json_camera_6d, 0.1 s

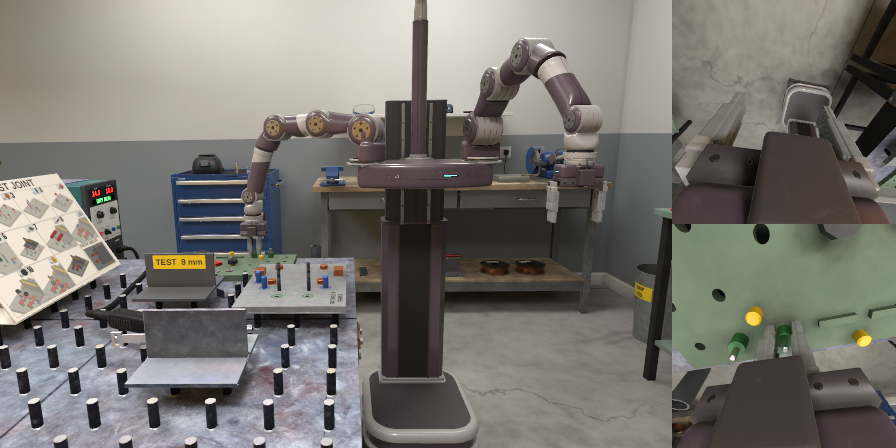R -308 114 1732, 0 98 20, -100 0 3, 21. L 562 -17 1074, 2 98 20, -100 1 3, 94. Base. Camera 481, -2 -98 -19
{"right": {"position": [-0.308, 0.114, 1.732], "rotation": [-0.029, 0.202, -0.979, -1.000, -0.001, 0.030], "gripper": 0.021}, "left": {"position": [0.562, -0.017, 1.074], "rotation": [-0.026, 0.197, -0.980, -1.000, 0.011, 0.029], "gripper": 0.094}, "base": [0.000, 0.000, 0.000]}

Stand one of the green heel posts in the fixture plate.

{"right": {"position": [-0.308, 0.099, 1.729], "rotation": [-0.029, 0.202, -0.979, -1.000, -0.002, 0.029], "gripper": 0.010}, "left": {"position": [0.563, -0.017, 1.074], "rotation": [-0.026, 0.197, -0.980, -1.000, 0.009, 0.029], "gripper": 0.094}, "base": [0.000, 0.000, 0.000]}
